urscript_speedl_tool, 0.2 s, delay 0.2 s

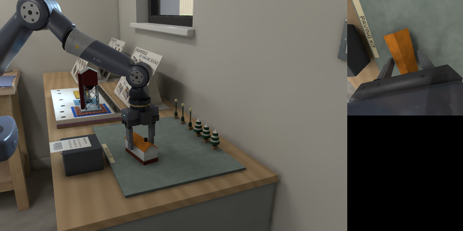R -100 397 861, 0 100 0, 81 0 58, 65. Base. Camera 452, 0 33 94, 100 -1 0

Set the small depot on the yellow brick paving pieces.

speedl(in_tool([0.002, 0.001, 0.003, 0.00, 0.00, 0.00]), a=5)
rq_move(104)
set_base([0.000, 0.000, 0.00])
